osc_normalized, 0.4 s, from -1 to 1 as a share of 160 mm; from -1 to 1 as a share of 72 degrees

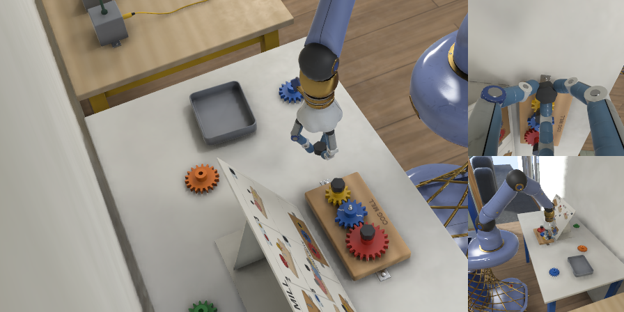R 459 108 100, 1 1 -100, -98 21 -1, 23, tips 0 -19 146, 17 10 146, -17 10 146. Base. Camera 671 1060 1300, -2 -63 -78, -98 17 -11

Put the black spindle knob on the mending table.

[0.061, -0.270, -0.360, 0.008, 0.000, -0.429, 0.89, 0.000, 0.000, 0.000, 0.000, 0.000, 0.000, 0.000, 0.000, 0.000, 0.000, 0.000, 0.000]
